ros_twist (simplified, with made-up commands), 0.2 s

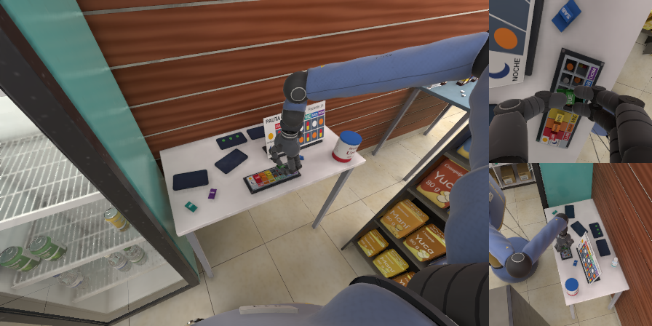R 644 -299 45, 0 0 -100, -90 -44 0, 9, tips 0 -17 158, 15 14 160, -15 14 160. Base. Camera 133 -24 685, 66 -14 -74, -21 -98 0

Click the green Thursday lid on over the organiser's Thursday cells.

twist: {linear: {x: -0.006, y: 0.100, z: -0.019}, angular: {x: 0.04, y: -0.01, z: -0.77}}
gripper: {position: 0.000}
thumb: {thumb_x: 0.000, thumb_y: 0.000, thumb_z: 0.000}
index: {index_x: 0.000, index_y: -0.006, index_z: -0.007}
middle: {middle_x: 0.000, middle_y: 0.000, middle_z: 0.000}
cmd_vel: {linear: {x: 0.000, y: 0.000}, angular: {z: 0.00}}
